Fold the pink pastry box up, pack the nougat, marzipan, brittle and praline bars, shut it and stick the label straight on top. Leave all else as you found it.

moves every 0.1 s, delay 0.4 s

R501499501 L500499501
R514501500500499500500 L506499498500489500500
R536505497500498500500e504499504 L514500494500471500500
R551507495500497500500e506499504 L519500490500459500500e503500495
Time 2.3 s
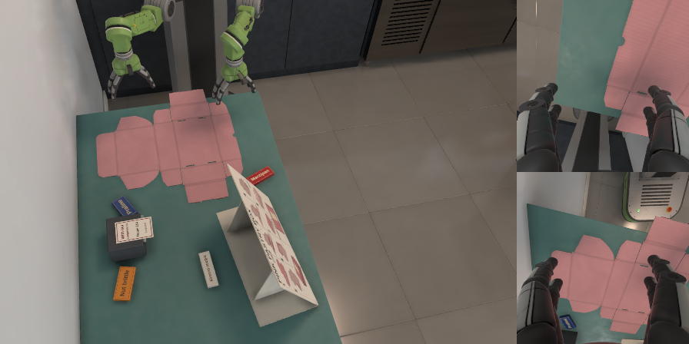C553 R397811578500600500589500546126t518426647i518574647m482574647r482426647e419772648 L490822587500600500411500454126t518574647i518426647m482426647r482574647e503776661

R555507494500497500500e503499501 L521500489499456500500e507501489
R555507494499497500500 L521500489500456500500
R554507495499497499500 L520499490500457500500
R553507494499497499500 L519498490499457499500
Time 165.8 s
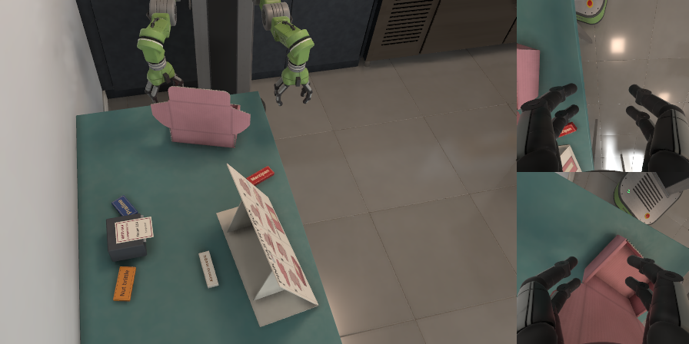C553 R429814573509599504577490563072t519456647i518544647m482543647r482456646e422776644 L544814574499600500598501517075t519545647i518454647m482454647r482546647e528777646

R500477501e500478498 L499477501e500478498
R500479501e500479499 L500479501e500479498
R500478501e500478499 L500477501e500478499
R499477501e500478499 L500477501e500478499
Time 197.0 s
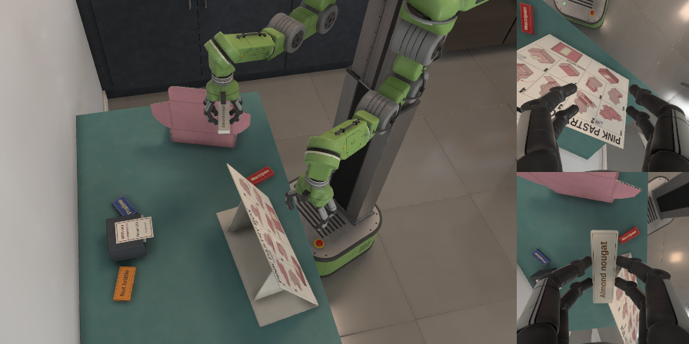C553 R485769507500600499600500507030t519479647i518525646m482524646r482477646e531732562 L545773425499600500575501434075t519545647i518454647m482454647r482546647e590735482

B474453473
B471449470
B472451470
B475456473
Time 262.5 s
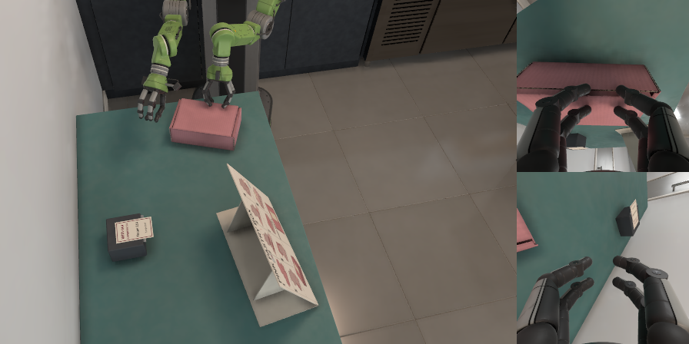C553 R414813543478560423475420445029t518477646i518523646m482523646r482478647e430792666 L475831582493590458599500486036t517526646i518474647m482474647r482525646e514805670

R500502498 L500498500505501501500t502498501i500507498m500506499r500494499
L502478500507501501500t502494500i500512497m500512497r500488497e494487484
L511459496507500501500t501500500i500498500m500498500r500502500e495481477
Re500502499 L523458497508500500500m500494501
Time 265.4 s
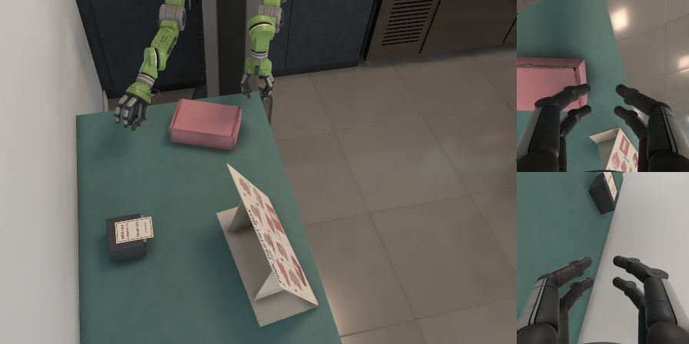C553 R398816538465547419464413465030t518477647i518523646m482523646r482477647e426797665 L511809574498598483599500486036t519526647i518474646m482474647r482526646e522784651

B500513495
B501522491
B501530488
B502538485
B502545482
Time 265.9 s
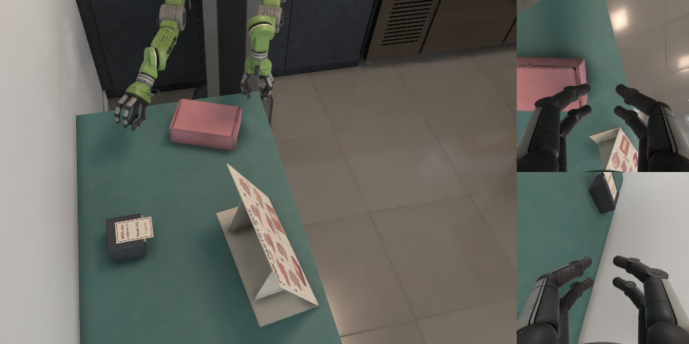C553 R398816538465547419463414465030t518477647i518523646m482523646r482477647e427797665 L511809573498598483599499485036t519526647i518474646m482474647r482526646e522784651

L501499501 B503551479
B503556477
B503560475
B503563474
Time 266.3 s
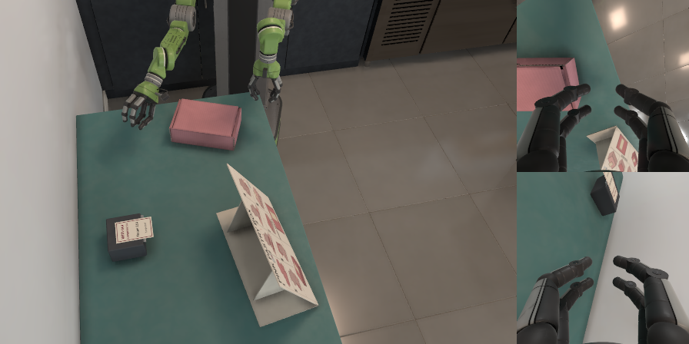C553 R405816540462547421462413467030t518477647i518523646m482523646r482477647e437797665 L520809570497598483598499481036t519526647i518474646m482474647r482526646e532784648

B503565474
B504566473
B504566473
B504565473
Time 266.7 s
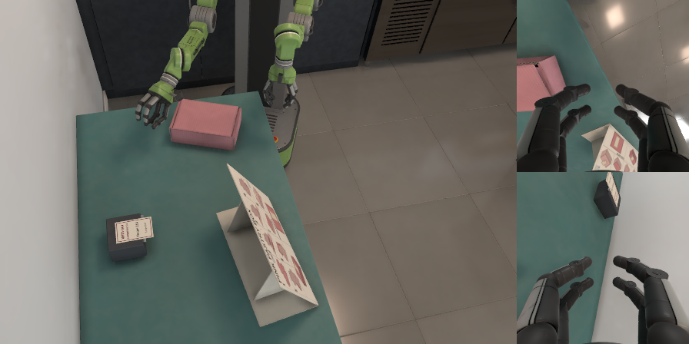C553 R417816541456547424460413470030t518477647i518523646m482523646r482477647e457797664 L533809564496598483597499474036t519526647i518474646m482474647r482526646e551784641

B503562475
B503559476
B502554478
B502548480
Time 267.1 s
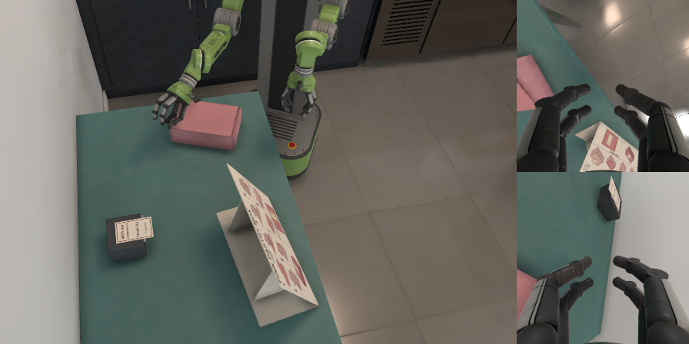C553 R431816542450547427458413473030t518477647i518523646m482523646r482477647e481797661 L549809555495598484594500466036t519526647i518474646m482474647r482526646e572784630

B502542483
B502534486
B501526489
B501518493
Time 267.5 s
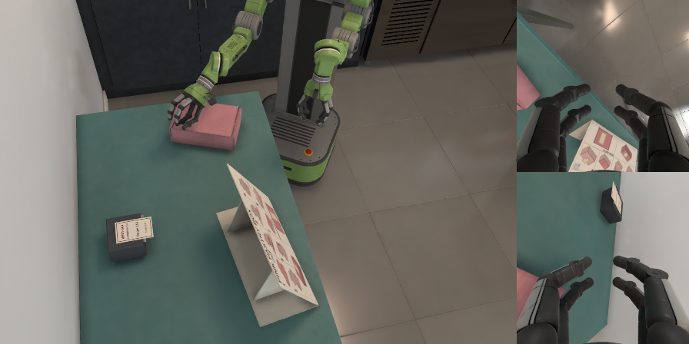C553 R444816542445547431456413476030t518477647i518523646m482523646r482477647e502797657 L562809546493598484592500460036t519526647i518474646m482474647r482526646e591784619

B500510496
B502505497
B507509494
B515518489
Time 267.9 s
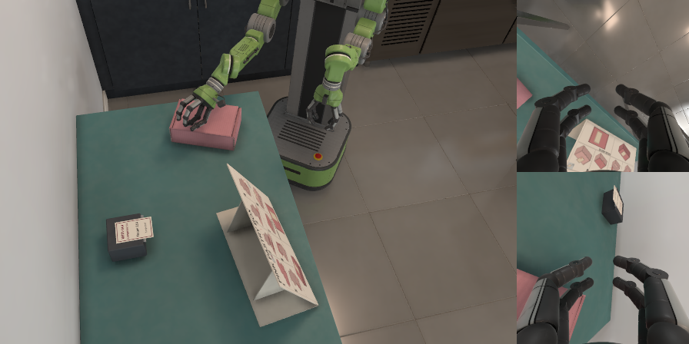C553 R450816541442547433455413478030t518477647i518523646m482523646r482477647e515797654 L569809540493599484590500456036t519526647i518474646m482474647r482526646e602784612

B523528483
B529537478
B534543473
B538547470
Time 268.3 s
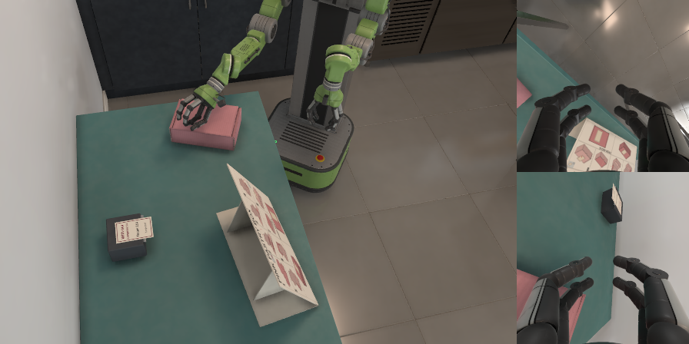C553 R450815541441547434454413479030t518477647i518523646m482523646r482477647e517797652 L568808539493598484589499455036t519526647i518474646m482474647r482526646e604784609

B541549469
B541549469
B538546470
B535543473
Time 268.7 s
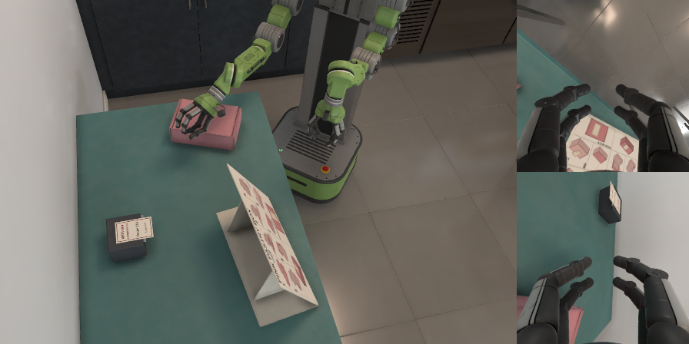C553 R450816531437547439454413482030t518477647i518523646m482523646r482477647e524797639 L568809520491599485586500449036t519526647i518474646m482474647r482526646e607784591

B531538477
B524530481
B517521486
B509511493
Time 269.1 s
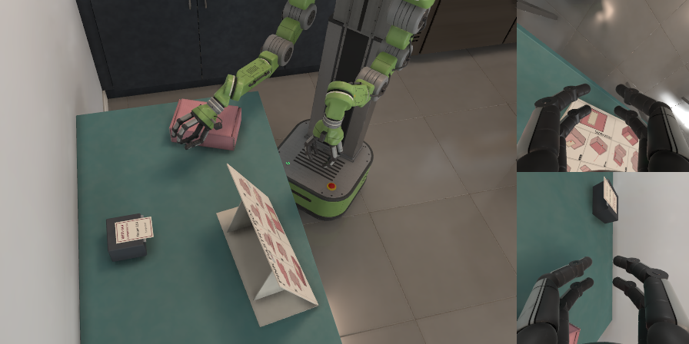C553 R447816519431547445452413486030t518477647i518523646m482523646r482477647e531797621 L564809498490599486581500441036t519526647i518474646m482474647r482526646e610784565

B505504498
B509503500
B519506500
B529510500
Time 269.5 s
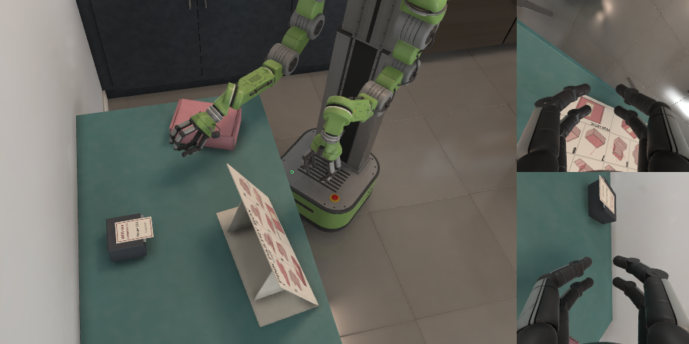C553 R446816513428547449451413488030t518477647i518523646m482523646r482477647e535797609 L561809485489599487578500437036t519526647i518474646m482474647r482526646e610784548

B538513500
B545515500
B548516500
B549517500
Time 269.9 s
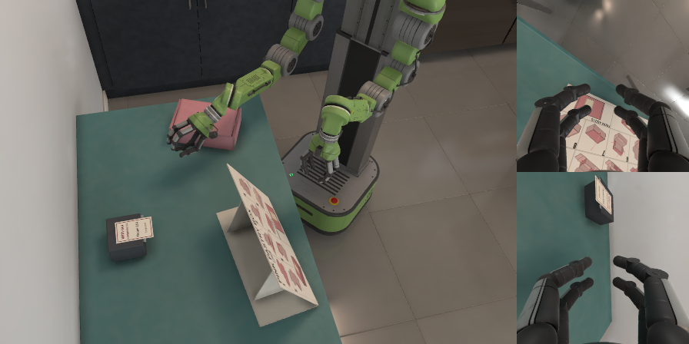C553 R444815510428547448451413489030t518477647i518523646m482523646r482477647e534797604 L559808482489598486577499437036t519526647i518474646m482474647r482526646e609784543

B548516500
B545515499
B539513499
B531511500
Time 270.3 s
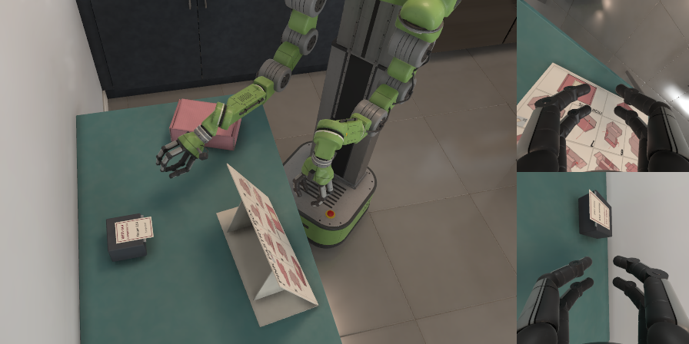C553 R437816488428547449451414488030t518477647i518523646m482523646r482477647e528797585 L552809460490599487578500437036t519526647i518474646m482474647r482526646e602784524

B522508500
B512504500
hold
hold
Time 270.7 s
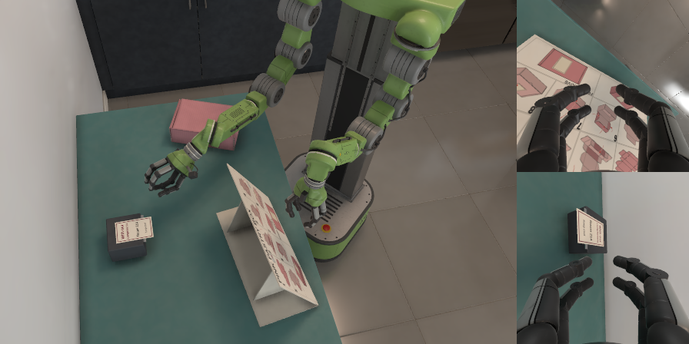C553 R430816470428547449451413489030t518477647i518523646m482523646r482477647e521797566 L546809442489599487577500437036t519526647i518474646m482474647r482526646e596784505

hold
hold
hold
hold
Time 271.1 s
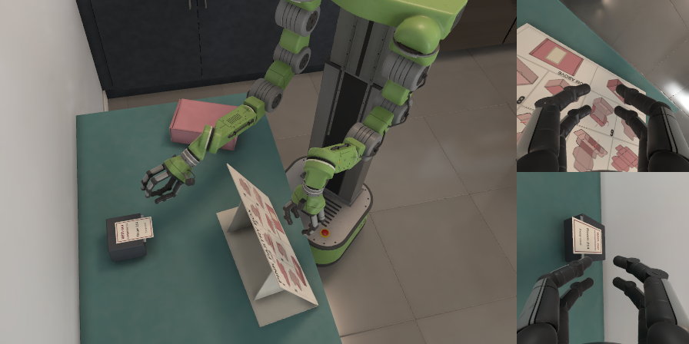C553 R429816465428547449451413489030t518477647i518523646m482523646r482477647e520797560 L545809438489598486577500437036t519526647i518474646m482474647r482526646e594784499

hold
hold
hold
hold
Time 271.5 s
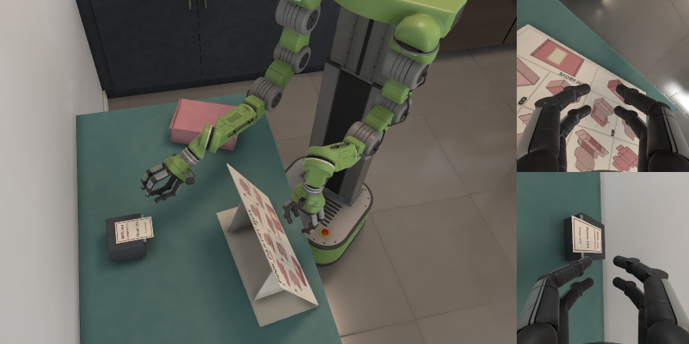C553 R429816466428547449451413489030t518477647i518523646m482523646r482477647e519797560 L545809438489599486577500437036t519526647i518474646m482474647r482526646e594784499

R501520494499500505500
R501538486497500510500
R502541482497500510500
R501532481497499509500
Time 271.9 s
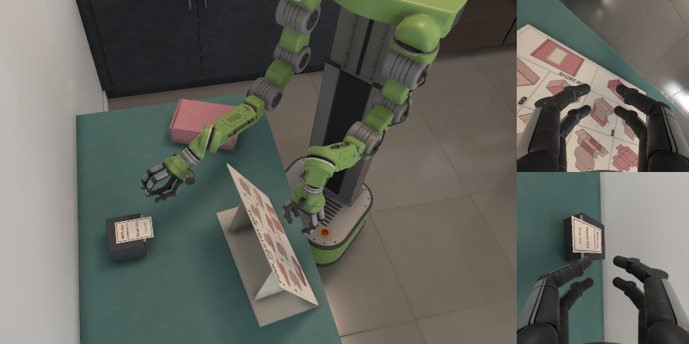C553 R429816466428547448451413489030t518477647i518523646m482523646r482477647e519797560 L545809438489598486577500437036t519526647i518474646m482474647r482526646e594784499

R500521481498499507500
R498511481498499504500
R496504480
R497502482
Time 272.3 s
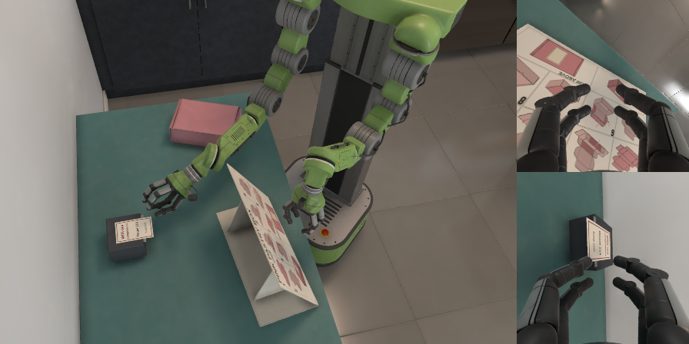C553 R429829460423537448462408491030t518477647i518523646m482523646r482477647e520801558 L545809438489598486577500437036t519526647i518474646m482474647r482526646e594784499

R498499490
R500499498
R501499501500500500500
hold
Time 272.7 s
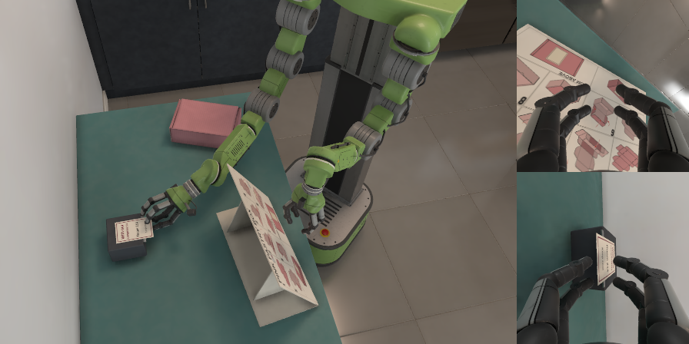C553 R427834451422532446467406493030t518477647i518523646m482523646r482477647e517800550 L545809438489598486577500437036t519526647i518474646m482474647r482526646e594784499

hold
Rt500503500i500498500m500498500r500503500
Rt500505500i500495500m500495500r500505500
Rr500505500
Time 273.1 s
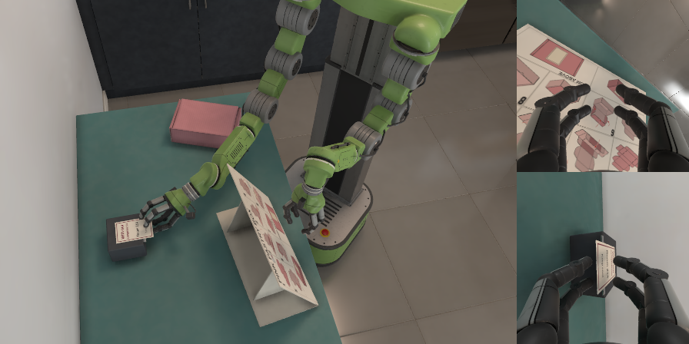C553 R427834449422532446467406493030t518477647i518523646m482523646r482477647e515798547 L545809438489598486577500437036t519526647i518474646m482474647r482526646e594784499

Rt500505500i500495500m500495500r500505500
Rt500505500i500495500m500495500r500505500
Rt500505500i500495500m500495500r500505500
Rt500505500i500495500m500495500r500505500
Rt500505500i500495500m500495500r500505500
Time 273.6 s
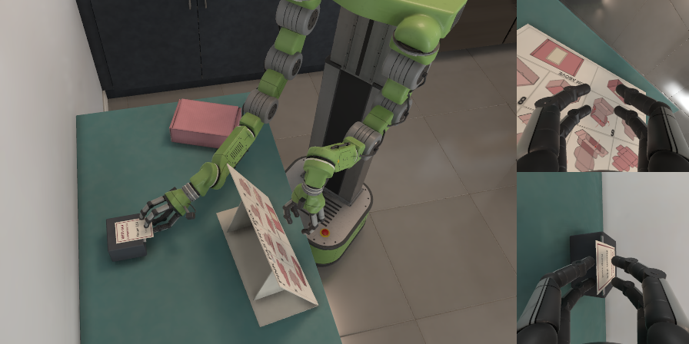C553 R427834449422532446467406493022t518482646i518520646m482519646r482481647e515798547 L545809438489599486577500437036t519526647i518474646m482474647r482526646e594784499

Rt500505500i500495500m500495500r500505500
Rt500505500i500495500m500495500r500505500
Rt500505500i500495500m500495500r500506500
Ri500495500m500495500r500506500
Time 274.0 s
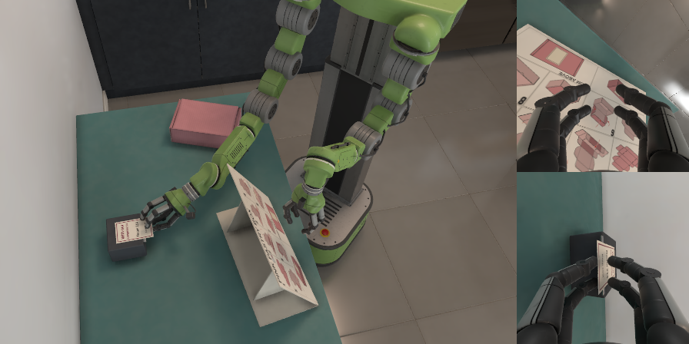C553 R427834449422532446467406493011t518487646i518514647m482514646r482486647e515798547 L545809438489598486577500437036t519526647i518474646m482474647r482526646e594784499

Rt500501499i500499499m500498499r500502499
Rt500505497i500492496m500491496r500508496
Rt500511494i500486492m500484491r500515491
Rt500514493i500482491m500480489r500519490
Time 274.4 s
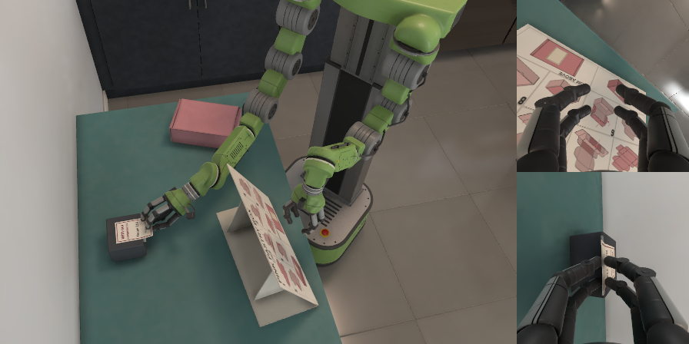C553 R427834449422532446467406493000t518493647i518509647m482510647r482492647e515798547 L545809438489598486577500437036t519526647i518474646m482474647r482526646e594784499

Ri500484492r500515493
Rr500514493
hold
hold
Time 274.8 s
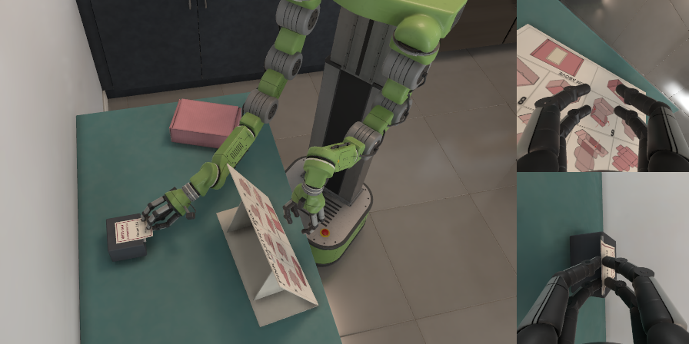C553 R427835449422532446467406492000t518494646i518506646m482508647r482496645e515798547 L545809438489598486577500437036t519526647i518474646m482474647r482526646e594784499

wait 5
Rt500515492i500486493
R500497501
R499492501
R498486501500500499500
R496479501500500498500
R495475501499500498500t500514493m500485492r500518491
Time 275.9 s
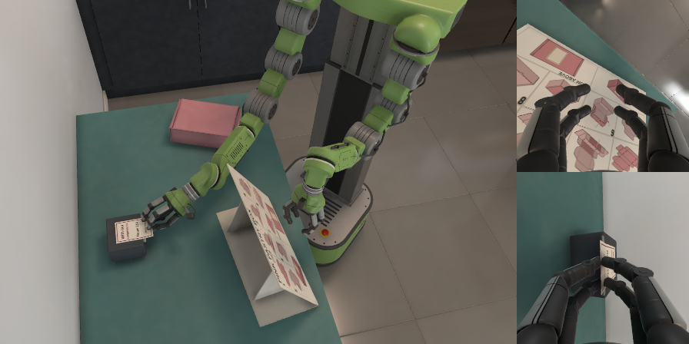C553 R427835449422532446467406492000t518494646i518505645m482508646r482496645e515798547 L545809438489598486577500437036t519526647i518474646m482474647r482526646e594784499

R494473501500499498500m500492497r500522489
R493470501500499498500i500485492m500496498r500525487
R492466503501500498500r500526486
R491470506502500497500
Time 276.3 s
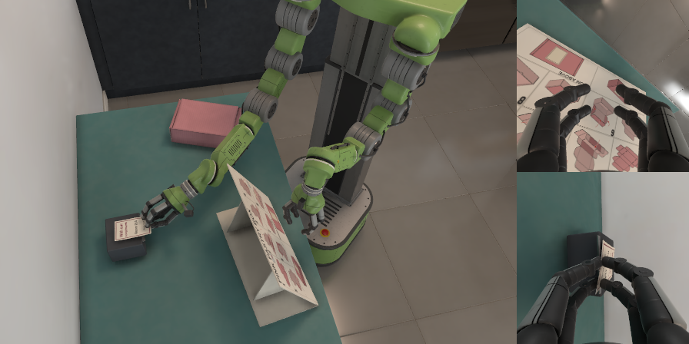C553 R426831449423535447464407492000t518494646i518505645m482500643r482489648e515797547 L545809438489599486577500437036t519526647i518474646m482474647r482526646e594784499

R491465512501500497500i500485493m500492498r500522488
R494465519501500497500
R497476515
R500491506500500499500m500491497
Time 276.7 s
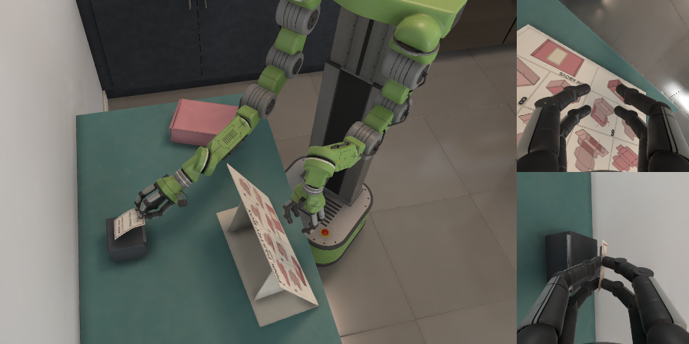C553 R422817450424537447461408491000t518494646i518505645m482503643r482492647e513793547 L545809438489598486577500437036t519526647i518474646m482474647r482526646e594784499

Rt500514493
R500499500
hold
B493498500
